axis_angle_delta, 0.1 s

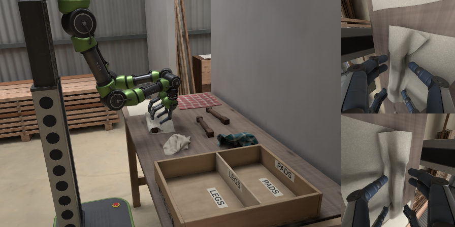R 429 -48 46, -63 8 -77, -77 -7 63, 44, tips 0 -31 145, 12 30 147, -12 30 147. L 439 67 44, -63 -8 -77, 78 -6 -63, 45, tips 0 32 145, 12 -30 147, -12 -30 147. Base. Camera 113 -1650 685, 22 91 -35, 97 -25 -4

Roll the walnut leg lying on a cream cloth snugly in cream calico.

right position: -0.3 0.1 0.2; rotation: -0.01 -0.99 -0.12 8.1; gripper: 4.5; thumb: 0.0 0.0 0.0; index: 0.0 0.1 0.0; middle: 0.0 0.1 0.0
left position: -0.2 -0.1 0.2; rotation: -0.01 -0.99 0.13 8.1; gripper: 4.6; thumb: 0.0 0.0 0.0; index: 0.0 -0.1 0.0; middle: 0.0 -0.1 0.0
base: 0.0 0.0 0.0
